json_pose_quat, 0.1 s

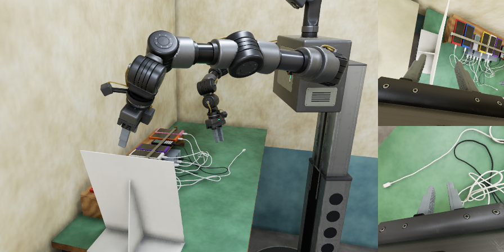R 381 -215 120, -22 20 -95, 66 75 0, 26. L 711 516 424, 33 -36 -87, -27 -92 28, 60. Base. Camera 543 1330 732, 0 -94 -33, -100 0 0
{"right": {"position": [0.381, -0.215, 0.120], "rotation": [0.142, -0.351, -0.924, -0.055], "gripper": 0.026}, "left": {"position": [0.711, 0.516, 0.424], "rotation": [0.166, 0.961, -0.109, 0.193], "gripper": 0.060}, "base": [0.000, 0.000, 0.000]}

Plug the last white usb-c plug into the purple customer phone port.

{"right": {"position": [0.339, -0.246, 0.113], "rotation": [0.155, -0.147, -0.977, -0.024]}}
